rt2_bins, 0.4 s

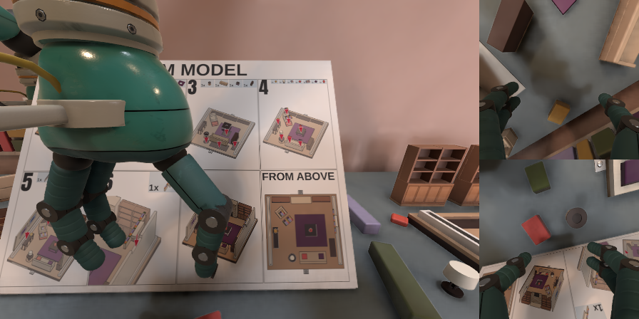R 318 44 105, 1 0 -100, 32 95 1, 79, tips 0 -49 146, 12 48 147, -12 48 146. L 626 320 105, 1 -1 -100, 75 66 0, 114, tips 0 66 146, 12 -65 147, -12 -65 147. Base. Camera 197 -14 228, 93 -14 -33, -15 -99 0

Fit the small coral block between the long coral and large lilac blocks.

0 128 128 128 128 128 128 95 128 128 128 128 128 128 128 128 128 128 128 128 128 128 128 25 128 128 128 128 128 128 128 128 128 128 119 124
